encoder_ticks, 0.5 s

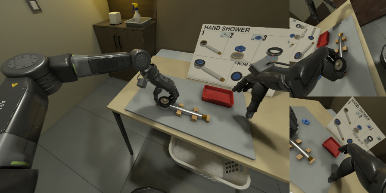R joints 99 58 -64 122 70 -93 58, 490 -232 140, 0 0 -100, 100 0 0, 96, tips 15 -12 123, 21 106 124, 4 106 125, -13 107 122, -28 104 102. L joints 111 32 -100 93 116 -52 -29, 520 29 49, -1 0 -100, -15 99 0, 52, tips 15 -15 125, 21 -82 125, 4 -81 125, -12 -75 122, -27 -77 110. Torso joints 169. Base. Camera 171 21 430, 67 20 -71, 23 -97 -4
3176,2714,1319,3432,2841,987,2709,96,15,-12,123,21,106,124,4,106,125,-13,107,122,-28,104,102,3312,2417,912,3102,3362,1456,1723,52,15,-15,125,21,-82,125,4,-81,125,-12,-75,122,-27,-77,110,169,0,0,2048

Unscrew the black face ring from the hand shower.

3174,2713,1316,3431,2838,990,2709,96,15,-12,123,21,106,124,4,106,125,-13,107,122,-28,104,102,3455,2395,751,3278,2942,1540,2592,38,17,-37,120,21,-67,124,4,-73,124,-12,-74,122,-27,-77,110,170,0,0,2048
